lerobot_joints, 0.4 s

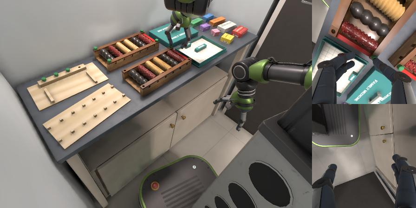R joints -5 -31 92 0 -89 0, 175 -212 725, 21 3 -98, 97 10 21, 126, tips 0 -75 146, 12 74 147, -12 74 147. L joints -45 36 42 -41 -81 -82, 540 -134 884, 1 1 -100, 70 71 1, 42, tips 0 30 145, 12 -29 146, -12 -29 147. Torso joints 756. Base. Camera -121 314 1350, 57 -31 -76, -43 -90 5
{"right_j1.pos": -5.5, "right_j2.pos": -31.3, "right_j3.pos": 92.1, "right_j4.pos": 0.0, "right_j5.pos": -88.6, "right_j6.pos": -0.4, "right_grip.pos": 100, "right_thumb_x.pos": 0.0, "right_thumb_y.pos": -74.9, "right_thumb_z.pos": 145.6, "right_index_x.pos": 11.5, "right_index_y.pos": 73.7, "right_index_z.pos": 146.7, "right_middle_x.pos": -11.5, "right_middle_y.pos": 73.7, "right_middle_z.pos": 146.7, "left_j1.pos": -44.8, "left_j2.pos": 35.6, "left_j3.pos": 42.5, "left_j4.pos": -41.1, "left_j5.pos": -81.1, "left_j6.pos": -82.0, "left_grip.pos": 33, "left_thumb_x.pos": 0.0, "left_thumb_y.pos": 30.0, "left_thumb_z.pos": 144.9, "left_index_x.pos": 11.5, "left_index_y.pos": -28.9, "left_index_z.pos": 146.5, "left_middle_x.pos": -11.5, "left_middle_y.pos": -29.0, "left_middle_z.pos": 146.6, "t1.pos": 755.9, "forward.pos": 0.0, "left.pos": 0.0, "turn_left.pos": 0.0}

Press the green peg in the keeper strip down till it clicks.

{"right_j1.pos": -5.3, "right_j2.pos": -31.2, "right_j3.pos": 92.1, "right_j4.pos": -0.1, "right_j5.pos": -88.7, "right_j6.pos": -0.5, "right_grip.pos": 100, "right_thumb_x.pos": 0.0, "right_thumb_y.pos": -74.8, "right_thumb_z.pos": 145.6, "right_index_x.pos": 11.5, "right_index_y.pos": 73.6, "right_index_z.pos": 146.8, "right_middle_x.pos": -11.5, "right_middle_y.pos": 73.6, "right_middle_z.pos": 146.8, "left_j1.pos": -44.7, "left_j2.pos": 36.8, "left_j3.pos": 38.1, "left_j4.pos": -41.0, "left_j5.pos": -78.6, "left_j6.pos": -80.2, "left_grip.pos": 33, "left_thumb_x.pos": 0.0, "left_thumb_y.pos": 30.2, "left_thumb_z.pos": 145.4, "left_index_x.pos": 11.5, "left_index_y.pos": -28.3, "left_index_z.pos": 146.6, "left_middle_x.pos": -11.5, "left_middle_y.pos": -29.1, "left_middle_z.pos": 146.5, "t1.pos": 755.4, "forward.pos": 0.1, "left.pos": 0.0, "turn_left.pos": 0.0}
